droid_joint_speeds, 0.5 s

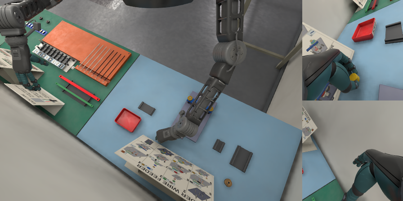R joints -30 59 47 129 66 -80 14, 405 -467 411, 0 0 -100, 100 0 0, 96, tips 15 -12 123, 21 106 124, 4 106 125, -13 107 122. L joints 44 13 -68 48 86 -45 -65, 555 30 26, 0 0 -100, -20 98 0, 15, tips 15 -30 124, 24 -60 125, 6 -60 126, -10 -40 62. Torso joints 525. Base. Camera 751 64 974, -40 -12 -91, -6 99 -10

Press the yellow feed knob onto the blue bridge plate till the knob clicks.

[0.00, 0.00, 0.00, 0.00, 0.00, 0.00, 0.00, 0.00, 0.000, 0.000, 0.000, 0.000, 0.000, 0.000, 0.000, 0.000, 0.000, 0.000, 0.000, 0.000, -0.15, 0.80, -0.12, 1.28, -0.66, 0.20, 1.33, 1.00, 0.001, -0.013, -0.007, -0.002, 0.007, -0.004, 0.000, 0.009, -0.006, 0.000, -0.003, -0.010, 0.000, 0.000, 0.000, 0.000]
